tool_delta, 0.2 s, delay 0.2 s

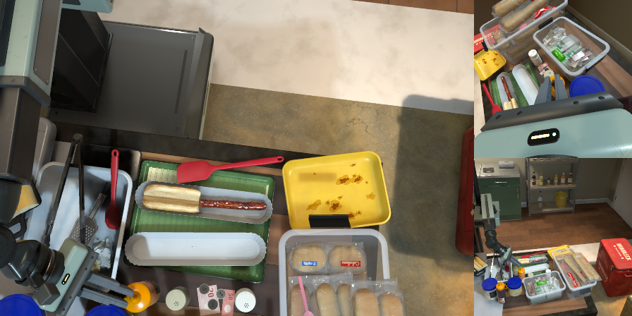R -205 873 -55, 64 71 -31, -44 0 -90, 10. Camera 1070, 0 97 23, 100 0 0

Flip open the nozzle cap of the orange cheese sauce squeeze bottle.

R493500489501502500499
